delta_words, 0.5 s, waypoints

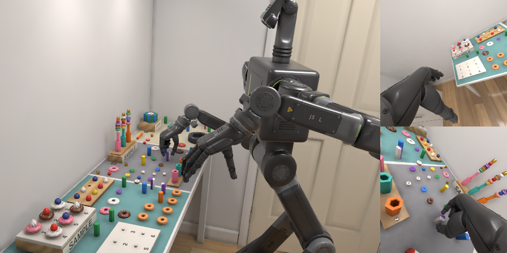R -56 663 1479, 0 100 0, -95 0 -31, 15, tips 15 26 125, 15 67 126, 6 43 74, -10 40 66, -22 39 60. L 76 391 763, 0 100 0, 100 0 8, 96, tips 15 12 123, 21 -106 124, 4 -106 125, -13 -107 122, -28 -104 102. Base. Camera 1503, 2 33 94, 100 -7 0

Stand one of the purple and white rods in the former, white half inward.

R right 0 tipaway 0 close 15t500511500i501488500m500500500r500500500l500499500 L right 0 B500500500
